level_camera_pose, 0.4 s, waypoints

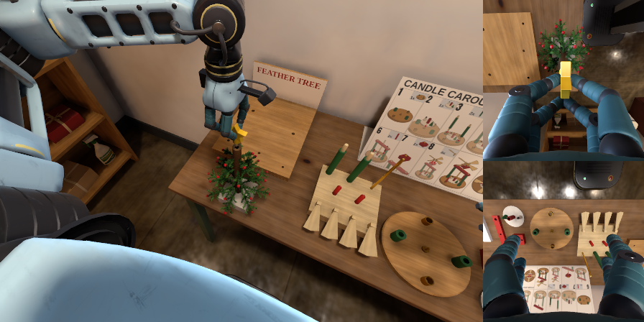R 433 316 83, 0 100 0, -91 0 42, 112, tips 19 -66 131, 19 66 131, -19 66 131, -19 -66 131. L -28 346 319, 0 100 1, -46 0 -89, 6, tips 18 13 130, 19 -9 130, -19 -4 130, -19 6 130. Base. Head 25 56. Camera 672, 0 83 56, 100 0 0
R608579271500600500409500542112t500500500i500500500m500500500r500500500 L493587330500600501454500411006t500500500i500500500m500500500r500500500 B500500500 E500500

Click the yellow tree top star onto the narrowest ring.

L493589330500600500454500411000t500485493i500523487m500521487r500479487
